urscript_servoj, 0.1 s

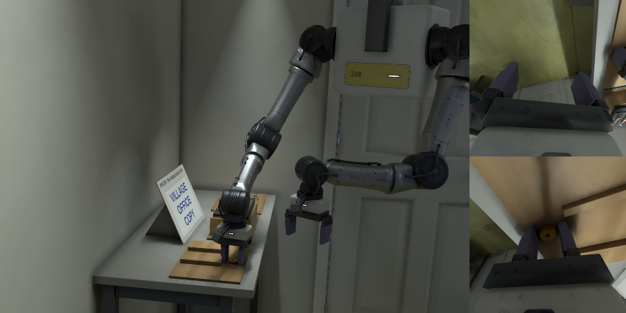R joints 22 18 -40 61 29 -70 3, 478 -228 14, 0 0 -100, 35 -94 0, 39. L joints 21 -1 -42 79 14 -96 41, 449 -2 139, 0 0 -100, 0 -100 0, 94. Torso joints 597. Base. Camera 1644 666 612, -78 -60 -19, -62 79 3
servoj([0.3866, 0.3201, -0.6941, 1.0657, 0.5111, -1.2264, 0.0551]) # right
rq_move(151) # right
servoj([0.3750, -0.0125, -0.7305, 1.3865, 0.2394, -1.6763, 0.7234]) # left
rq_move(0) # left
set_torso([0.597])
set_base([0.000, 0.000, 0.0000])

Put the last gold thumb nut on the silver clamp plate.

servoj([0.3884, 0.3200, -0.6932, 1.0632, 0.5149, -1.2287, 0.0523]) # right
rq_move(255) # right
set_base([0.000, 0.000, 0.0004])
